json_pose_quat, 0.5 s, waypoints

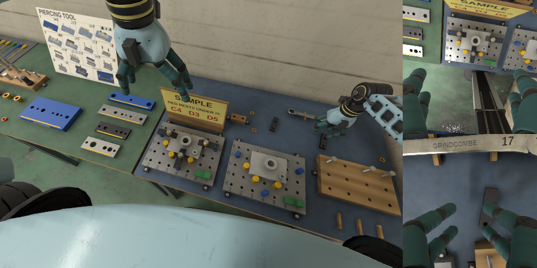R 539 -445 62, 0 -1 -100, -20 -98 0, 34, tips 19 -25 131, 19 25 131, -19 25 131, -19 -25 131. L 363 145 396, 0 0 -100, 0 -100 0, 112, tips 19 66 131, 19 -66 131, -19 -66 131, -19 66 131. Base. Camera 120 12 654, 48 7 -87, 15 -99 0
{"right": {"position": [0.539, -0.445, 0.062], "rotation": [0.002, 0.995, -0.103, 0.002], "gripper": 0.034, "thumb": [0.019, -0.025, 0.131], "index": [0.019, 0.025, 0.131], "middle": [-0.019, 0.025, 0.131], "ring": [-0.019, -0.025, 0.131]}, "left": {"position": [0.363, 0.145, 0.396], "rotation": [0.002, 1.000, 0.001, -0.001], "gripper": 0.112, "thumb": [0.019, 0.066, 0.131], "index": [0.019, -0.066, 0.131], "middle": [-0.019, -0.066, 0.131], "ring": [-0.019, 0.066, 0.131]}, "base": [0.000, 0.000, 0.000]}

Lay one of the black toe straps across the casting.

{"right": {"position": [0.539, -0.445, 0.061], "rotation": [0.001, 0.995, -0.103, 0.001], "thumb": [0.019, -0.026, 0.131]}, "left": {"position": [0.363, 0.144, 0.396], "rotation": [0.001, 1.000, 0.000, -0.001]}, "base": [-0.001, -0.003, 0.000]}
